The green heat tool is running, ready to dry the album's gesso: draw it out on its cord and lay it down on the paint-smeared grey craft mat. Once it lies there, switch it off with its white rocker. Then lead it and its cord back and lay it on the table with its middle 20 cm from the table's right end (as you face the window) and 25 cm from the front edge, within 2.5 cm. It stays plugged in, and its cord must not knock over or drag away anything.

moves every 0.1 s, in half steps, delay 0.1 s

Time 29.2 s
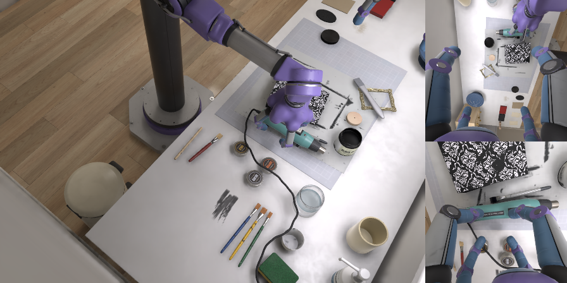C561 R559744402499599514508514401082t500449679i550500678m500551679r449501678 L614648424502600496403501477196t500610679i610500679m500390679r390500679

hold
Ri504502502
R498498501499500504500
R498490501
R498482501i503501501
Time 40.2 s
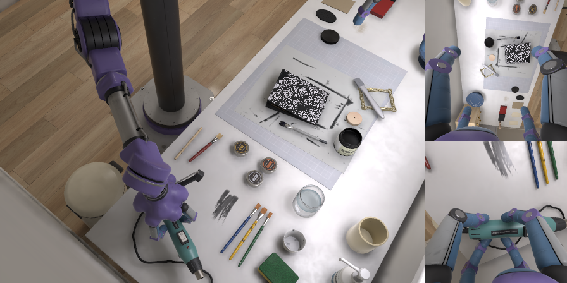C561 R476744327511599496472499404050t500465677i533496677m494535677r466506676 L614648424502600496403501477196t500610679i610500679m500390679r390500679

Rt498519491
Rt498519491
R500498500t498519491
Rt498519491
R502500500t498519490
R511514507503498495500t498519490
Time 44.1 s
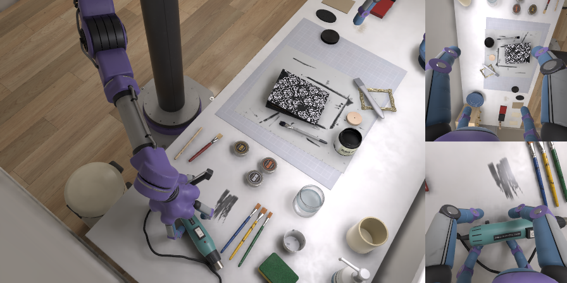C561 R487756334522597503475509404082t500449678i551499679m499551678r446500679 L614648424502600496403501477196t500610679i610500679m500390679r390500679

R498490500502500500500t500495500i504501500m500504500r498500500
R496472501r497500500
R493450504502500500500i504500500
R489432512
R487416520
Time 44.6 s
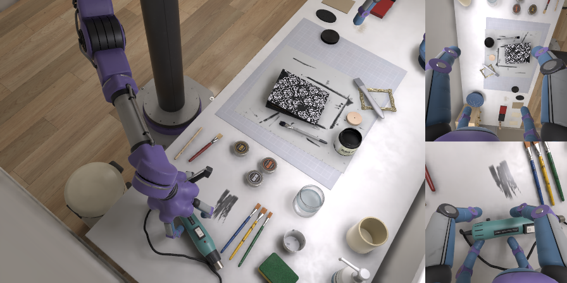C561 R485749335522598504474510404091t500445678i555500679m499555679r445500679 L614648424502600496403501477196t500610679i610500679m500390679r390500679

R484410527
R481412530
R482420533
R483432531
R485442527
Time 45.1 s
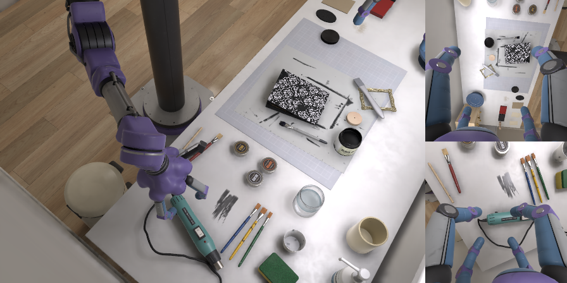C561 R481727342522598503474509404091t500444678i556500679m499555679r444500679 L614648424502600496403501477196t500610679i610500679m500390679r390500679

R488454524
R491464521
R494478515
R497490505
hold
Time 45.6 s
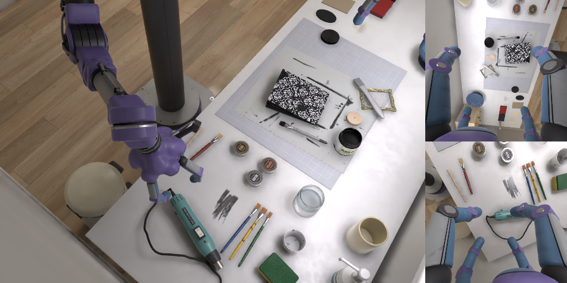C561 R478717347522598504474509404091t500444678i556500679m499555679r444500679 L614648424502600496403501477196t500610679i610500679m500390679r390500679

hold
hold
R501500502
hold
hold
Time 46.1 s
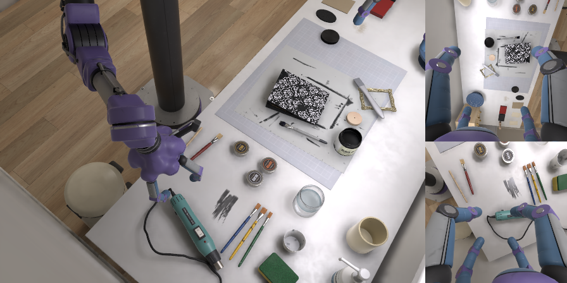C561 R478717348522598505475510404091t500444678i556500679m499555679r444500679 L614648424502600496403501477196t500610679i610500679m500390679r390500679

hold
hold
hold
hold
hold
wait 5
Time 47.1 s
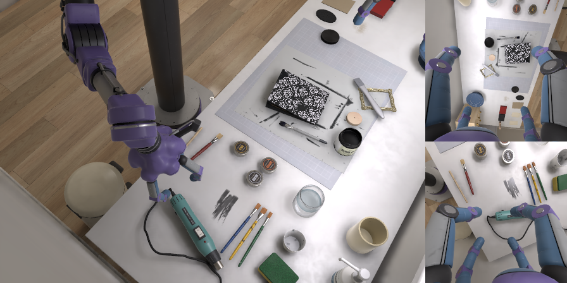C561 R478717348522598505475510404091t500444678i556500679m499555679r444500679 L614648424502600496403501477196t500610679i610500679m500390679r390500679

done
